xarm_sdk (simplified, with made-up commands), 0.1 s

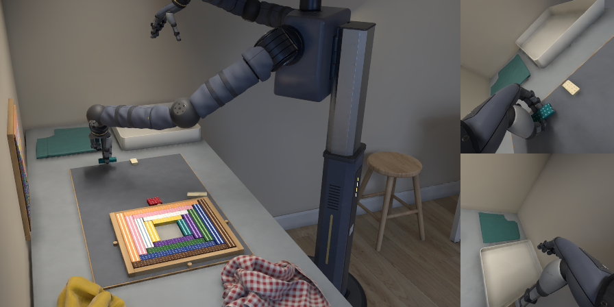R 623 4 430, 0 0 -100, 100 0 0, 96, tips 15 -12 123, 21 106 124, 4 106 125, -13 107 122, -28 104 102. L 648 358 52, -1 2 -100, -66 75 2, 21, tips 15 -27 124, 23 -64 125, 6 -63 126, -9 -41 63, -21 -39 57. Base. Camera -517 1609 804, 43 -81 -40, -88 -47 1
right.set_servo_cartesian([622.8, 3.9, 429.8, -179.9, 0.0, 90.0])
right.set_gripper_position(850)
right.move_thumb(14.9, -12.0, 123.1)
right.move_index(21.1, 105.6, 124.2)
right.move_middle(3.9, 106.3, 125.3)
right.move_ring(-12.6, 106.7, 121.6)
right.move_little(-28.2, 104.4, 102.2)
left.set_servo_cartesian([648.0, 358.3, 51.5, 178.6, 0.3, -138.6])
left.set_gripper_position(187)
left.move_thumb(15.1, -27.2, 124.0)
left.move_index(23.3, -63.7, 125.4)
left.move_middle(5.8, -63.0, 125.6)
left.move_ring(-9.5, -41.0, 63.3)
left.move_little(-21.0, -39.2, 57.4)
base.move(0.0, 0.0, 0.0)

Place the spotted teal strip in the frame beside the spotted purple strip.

right.set_servo_cartesian([622.2, 4.3, 430.1, -180.0, 0.0, 90.0])
left.set_servo_cartesian([603.3, 384.3, 61.5, 176.5, 0.1, -137.9])
left.set_gripper_position(55)
left.move_thumb(15.3, -30.3, 123.5)
left.move_index(23.2, -62.2, 124.9)
left.move_middle(6.2, -62.4, 125.4)
left.move_ring(-9.5, -41.0, 63.4)
left.move_little(-20.8, -39.1, 57.3)
base.move(0.0, 0.1, 0.0)
